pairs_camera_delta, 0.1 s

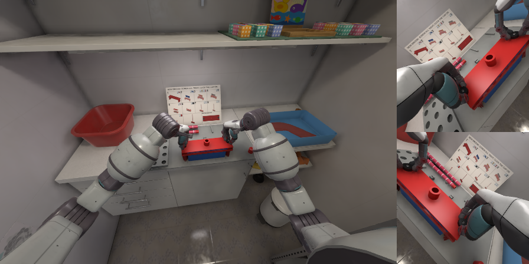R 179 47 784, 0 75 66, -43 -60 68, 17, tips 18 39 152, 32 77 154, 6 76 153. L -83 70 756, 0 75 66, -21 65 -73, 19, tips 21 -37 153, 29 -78 154, 6 -75 154. Base. Head -8 42. Camera 1551, 0 -74 -67

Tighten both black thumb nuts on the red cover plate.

R: position x=+0 y=+0 z=+1 rotation rx=+0.0 ry=+7.0 rz=+5.7 grip=-15 thumb thumb_x=+7 thumb_y=+31 thumb_z=-12 index index_x=-2 index_y=-23 index_z=-9 middle middle_x=+0 middle_y=-8 middle_z=-4 | L: position x=+0 y=+0 z=+0 rotation rx=-0.2 ry=+0.1 rz=+0.2 grip=-15 thumb thumb_x=+1 thumb_y=-33 thumb_z=-13 index index_x=+0 index_y=+26 index_z=-11 middle middle_x=+1 middle_y=+6 middle_z=-2 | base forward=+0 left=+0 turn_left=+0.0
